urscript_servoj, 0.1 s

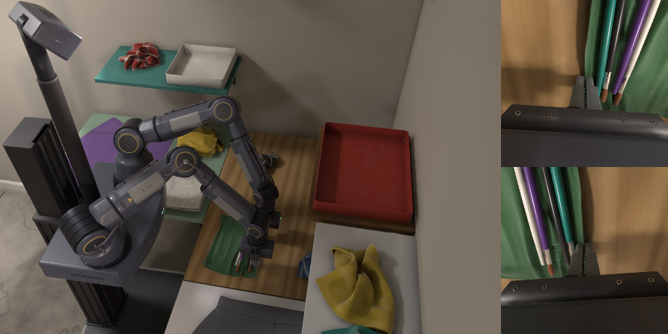R joints -47 93 -55 74 -122 -51 83, 521 -2 764, -3 0 -100, 100 -6 -3, 2. L joints 6 70 14 81 -51 44 -51, 528 126 763, -3 0 -100, -100 6 3, 2. Torso joints 567. Base. Camera 681 -927 2154, -13 70 -70, 99 16 -2
servoj([-0.8261, 1.6169, -0.9659, 1.2830, -2.1305, -0.8985, 1.4519]) # right
rq_move(251) # right
servoj([0.0961, 1.2210, 0.2364, 1.4122, -0.8973, 0.7675, -0.8948]) # left
rq_move(251) # left
set_torso([0.567])
set_base([0.000, 0.000, 0.0000])

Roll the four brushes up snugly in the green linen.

servoj([-0.8289, 1.6139, -0.9750, 1.2787, -2.1316, -0.8924, 1.4554]) # right
rq_move(246) # right
servoj([0.0905, 1.2101, 0.2312, 1.4181, -0.9078, 0.7468, -0.8842]) # left
rq_move(246) # left
set_base([0.000, 0.000, 0.0001])
